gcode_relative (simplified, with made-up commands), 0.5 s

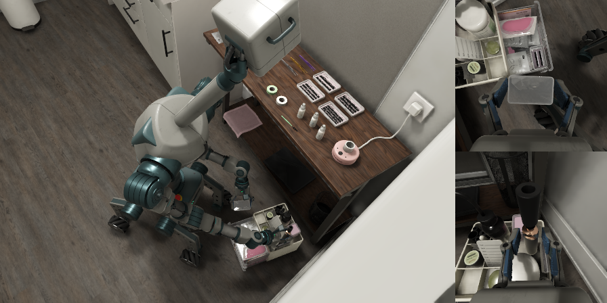R 627 63 243, 63 60 -50, 70 -72 1, 41. L 372 99 251, 25 -43 -87, -86 -51 1, 84. Base. Camera 535 -558 1772, -20 51 -84, 91 41 3

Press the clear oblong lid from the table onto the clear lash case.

T1 G91 G1 X-4.2 Y-4.0 Z3.2 A0.3 B-0.1 C0.0 S51.2
T2 G91 G1 X0.0 Y0.0 Z0.0 A0.0 B0.0 C0.0 S79.0
